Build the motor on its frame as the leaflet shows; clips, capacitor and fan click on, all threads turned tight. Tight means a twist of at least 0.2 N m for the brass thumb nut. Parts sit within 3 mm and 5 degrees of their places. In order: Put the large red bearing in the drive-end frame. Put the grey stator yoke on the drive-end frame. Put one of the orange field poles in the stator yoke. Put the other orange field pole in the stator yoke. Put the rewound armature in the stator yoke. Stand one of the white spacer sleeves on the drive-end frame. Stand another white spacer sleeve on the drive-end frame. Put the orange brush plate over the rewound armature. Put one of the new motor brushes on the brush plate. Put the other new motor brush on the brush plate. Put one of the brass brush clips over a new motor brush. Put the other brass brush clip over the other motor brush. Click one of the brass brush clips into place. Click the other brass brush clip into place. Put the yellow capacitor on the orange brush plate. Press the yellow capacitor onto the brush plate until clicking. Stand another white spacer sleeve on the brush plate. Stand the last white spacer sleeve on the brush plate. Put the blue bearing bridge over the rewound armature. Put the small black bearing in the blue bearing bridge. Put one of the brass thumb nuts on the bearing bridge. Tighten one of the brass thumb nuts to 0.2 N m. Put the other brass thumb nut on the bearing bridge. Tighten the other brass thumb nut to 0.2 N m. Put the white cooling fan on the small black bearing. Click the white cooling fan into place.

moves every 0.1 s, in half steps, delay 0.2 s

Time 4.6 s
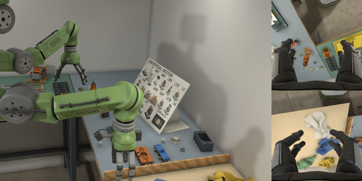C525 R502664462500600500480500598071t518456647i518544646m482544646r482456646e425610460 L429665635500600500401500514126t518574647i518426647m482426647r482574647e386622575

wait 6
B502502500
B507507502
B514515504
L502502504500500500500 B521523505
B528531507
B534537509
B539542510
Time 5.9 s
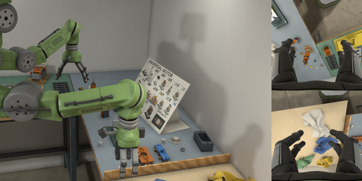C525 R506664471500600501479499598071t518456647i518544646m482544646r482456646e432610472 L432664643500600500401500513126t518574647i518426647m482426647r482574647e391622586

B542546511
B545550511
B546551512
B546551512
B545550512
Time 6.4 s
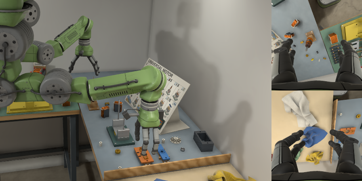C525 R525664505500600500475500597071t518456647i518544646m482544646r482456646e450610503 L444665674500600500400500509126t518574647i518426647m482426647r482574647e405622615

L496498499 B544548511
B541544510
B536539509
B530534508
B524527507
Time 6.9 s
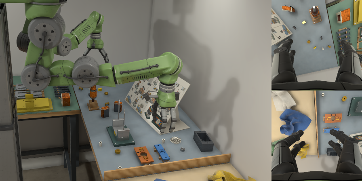C525 R543664545500600500471500596071t518456647i518544646m482544646r482456646e467610535 L454665711500600499400500505126t518574647i518426647m482426647r482574647e417622645

B517519505
B510510502
B505504501
B509500500
B520499500
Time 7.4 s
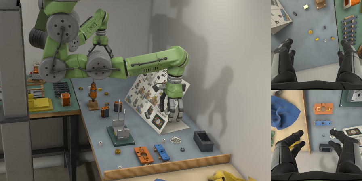C525 R549664558500600500470500595071t518456647i518544646m482544646r482456646e472610547 L457665722500600499400500503126t518574647i518426647m482426647r482574647e421622656

B532500500
B541501500
B547501500
B550500500
B549500500
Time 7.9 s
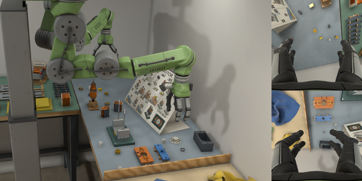C525 R561663561500600500470500595071t518456647i518544646m482544646r482456646e489610552 L470664725500600500400500503126t518574647i518426647m482426647r482574647e437622662

B544500500
B536500500
B527500500
B515500500
hold
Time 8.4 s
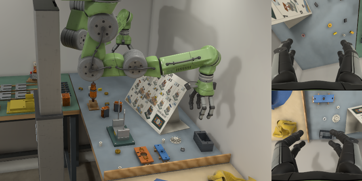C525 R585664569500600500470500595071t518456647i518544646m482544646r482456646e509610559 L493665733500600500400500503126t518574647i518426647m482426647r482574647e457622668

hold
hold
hold
hold
hold
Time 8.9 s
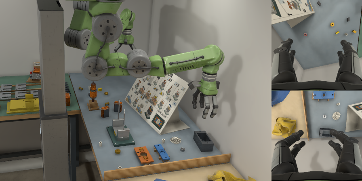C525 R585663569500600500470500595071t518456647i518544646m482544646r482456646e510610559 L494664733500600500400500503126t518574647i518426647m482426647r482574647e458622668

hold
hold
hold
hold
L499506502500502500500t500498500i500502500m500502500r500498500
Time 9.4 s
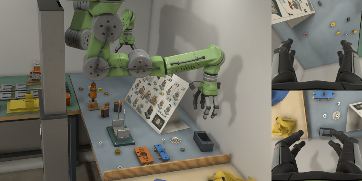C525 R587664569500600500470500595071t518456647i518544646m482544646r482456646e510610559 L495665734500600500400500503126t518574647i518426647m482426647r482574647e459622668

L502514504500504500500t500492500i500508500m500508500r500492500
L505518506500506500500t500488500i500512500m500512500r500488500
L505520506500506500500t500489500i500511500m500511500r500489500
L505522506500508500500t500492500i500511500m500511500r500489500
L502526507501510498500t500494500i500511500m500511500r500489500
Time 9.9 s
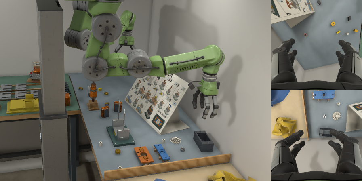C525 R586664569500600500470500595071t518456647i518544646m482544646r482456646e510610559 L496668735500600499400500506111t518564647i518436647m482436647r482564647e459623669

L503530510501510498500t500495500i500511500m500511500r500489500
L504532511501510498500t500495500i500511500m500511500r500489500
L504534511500510500500t500493500i500511496m500511496r500489496
L506536512500512500500t500492500i500511492m500511492r500489492
L508538513500512500500t500491500i500512486m500512486r500488486
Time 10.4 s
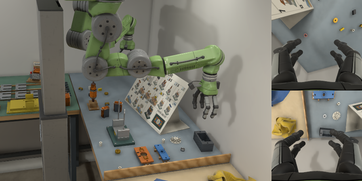C525 R586664569500600500470500595071t518456647i518544646m482544646r482456646e510610559 L497677738500600499401500516082t518553647i518455646m482455646r482545646e460627672

L509538512501512498500t500491496i500512488m500512488r500488488
L506538512503512500500t500491492i500511492m500511492r500489492
L506538512503512500500t500492489i500510497m500510497r500490497
L507540510501512498500t500489488i500509499m500509499r500491499
L506538512501512498500t500490491
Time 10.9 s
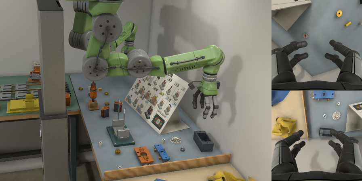C525 R586664569500600500470500595071t518456647i518544646m482544646r482456646e510610559 L500688741500600500404500527048t518538639i518473631m482473631r482527631e462631674

L506538512500514500500t500492495i500506499m500506499r500494499
L506540512500514500500t500494499i500504500m500504500r500496500
L509540512501514498500t500495500
L510538510501514498500t500493500
L511538508501514498500t500494500
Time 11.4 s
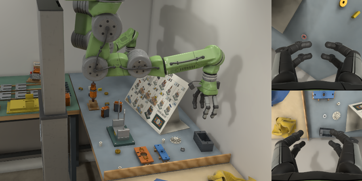C525 R586664569500600500470500595071t518456647i518544646m482544646r482456646e510610559 L502698745500600499407500537028t518526631i518481631m482481631r482519631e464634678

L511538506503516500500t500499499i500501499m500501499r500499499
L514536501503518500500t500497498i500507497m500507497r500493497
L518534496501520498500t500498500i500500499m500500499r500500499
L522532491500522500500t500496499i500504498m500504498r500496498
L520530487500524500500t500500501i500497502m500497502r500503502
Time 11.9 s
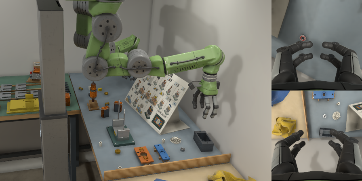C525 R586664569500600500470500595071t518456647i518544646m482544646r482456646e510610559 L506708746500600500414500551018t518519630i518485629m482485629r482515629e467636681

L521522485501522498500
L519518481501520498500t500501501
L519510477501518498500
L518504476500516500500i500499500m500499500r500501500
L517500477500514500500
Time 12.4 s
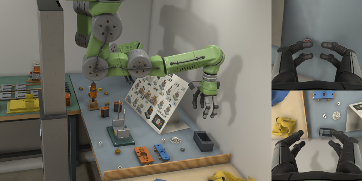C525 R586664569500600500470500595071t518456647i518544646m482544646r482456646e510610559 L512715742500600500427500568019t518518631i518483631m482483631r482517631e469637680

L513502480500512500500
L509506484
L504508491500504500500
L502508494500504500500
L504508495
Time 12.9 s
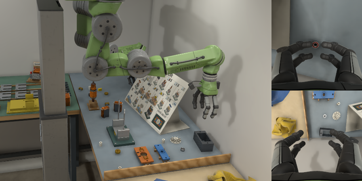C525 R586664569500600500470500595071t518456647i518544646m482544646r482456646e510610559 L515716738500600500433500574020t518518631i518482631m482482631r482518631e470638678

hold
hold
hold
L497516500501500498500
L497534500
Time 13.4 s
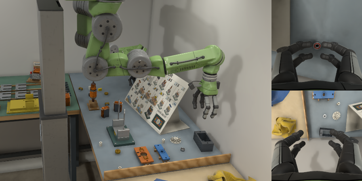C525 R586664569500600500470500595071t518456647i518544646m482544646r482456646e510610559 L516718738500600500434500575020t518518631i518482631m482482631r482518631e470638678

L497534500
L499522502
L498516499
L498514499
hold
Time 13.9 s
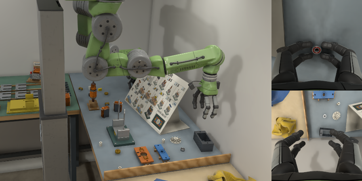C525 R586664569500600500470500595071t518456647i518544646m482544646r482456646e510610559 L516725738500600500434500575020t518518631i518482631m482482631r482518631e471639679

hold
L498508496
hold
L498506496e502496501
L495500496t500500501i500499501e500496500
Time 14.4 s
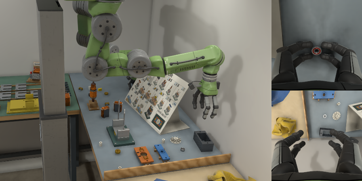C525 R586664569500600500470500595071t518456647i518544646m482544646r482456646e510610559 L516725738500600501434500575019t518518630i518482630m482482630r482518630e471639679

Re500500500 L495496496t500497501i500502501m500502501r500498501e498496499
Lt500495500i500504500m500505500r500495500
L498496496i500505500
Lt500496500i500505500m500505500r500495500
L498496499t500497500i500505500m500505500r500495500
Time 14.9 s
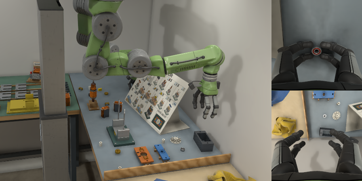C525 R586664569500600500470500595071t518456647i518544646m482544646r482456646e510610559 L516725738500600500434500575012t518514630i518485630m482486631r482514631e471639679

Lt500497500i500505500m500505500r500495500
Lt500497500i500505500m500505500r500495500
Lt500496500i500505500m500505500r500495500
Lt500496500i500505500m500505500r500495500
Lt500496500
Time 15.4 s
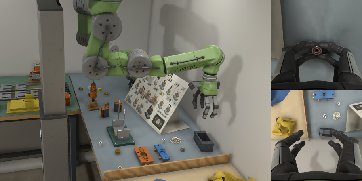C525 R586664569500600500470500595071t518456647i518544646m482544646r482456646e510610559 L516725738500600500434500575000t518508631i518493631m482493631r482507631e471639679

Lt500499499i500502498m500503498r500497498
Lt500497497i500506496m500506496r500493496
Lt500496497i500507496m500507496
Lr500493496
hold
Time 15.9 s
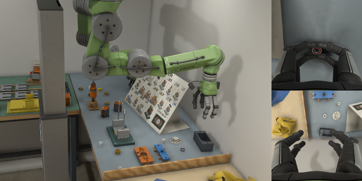C525 R586664569500600500470500595071t518456647i518544646m482544646r482456646e510610559 L516725738500600500434500575000t518507630i518494630m482494631r482506631e471639679

hold
L498476499
L498452499
L498428499500502500500
L495410496500504500500
